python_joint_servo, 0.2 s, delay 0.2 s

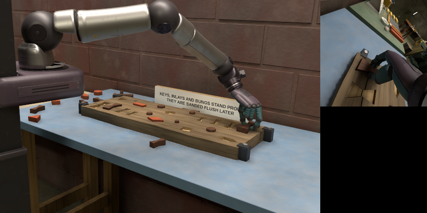R joints 39 81 43 52 86 -65 -76, 660 -347 58, -1 -4 -100, 8 -100 4, 18, tips 14 31 124, 24 63 125, 6 64 126, -10 43 56, -22 42 51. Torso joints 812. Base. Camera -400 -976 444, 67 69 -27, 72 -69 3
arm.servo_j([0.683, 1.421, 0.750, 0.906, 1.499, -1.139, -1.318])
arm.gripper.move(0.018)
arm.move_thumb(0.014, 0.031, 0.124)
arm.move_index(0.024, 0.063, 0.125)
arm.move_middle(0.006, 0.064, 0.126)
arm.move_ring(-0.010, 0.043, 0.056)
arm.move_little(-0.022, 0.042, 0.051)
torso.move(0.812)
base.move(0.000, 0.000, 0.000)

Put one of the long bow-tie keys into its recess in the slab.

arm.servo_j([0.684, 1.419, 0.750, 0.909, 1.499, -1.139, -1.318])
arm.gripper.move(0.023)
arm.move_thumb(0.014, 0.027, 0.124)
arm.move_index(0.024, 0.066, 0.125)
arm.move_middle(0.006, 0.066, 0.126)
arm.move_ring(-0.011, 0.043, 0.056)
arm.move_little(-0.022, 0.041, 0.051)
